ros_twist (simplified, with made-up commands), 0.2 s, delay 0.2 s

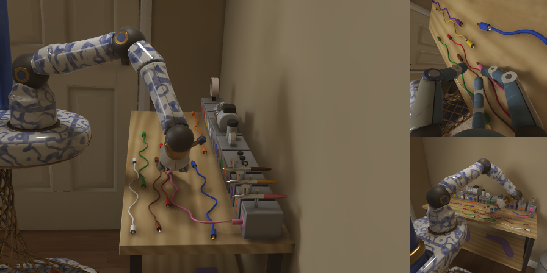R 493 -129 45, -2 77 -64, -1 -64 -77, 24, tips 0 -32 146, 12 7 146, -12 7 146. Base. Camera 405 -1501 660, 13 93 -35, 99 -11 6

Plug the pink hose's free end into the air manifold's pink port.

twist: {linear: {x: 0.005, y: 0.004, z: -0.038}, angular: {x: 0.00, y: 0.00, z: 0.00}}
gripper: {position: 0.024}
thumb: {thumb_x: 0.000, thumb_y: 0.000, thumb_z: 0.000}
index: {index_x: 0.000, index_y: 0.000, index_z: 0.000}
middle: {middle_x: 0.000, middle_y: 0.000, middle_z: 0.000}
cmd_vel: {linear: {x: 0.000, y: 0.000}, angular: {z: 0.00}}
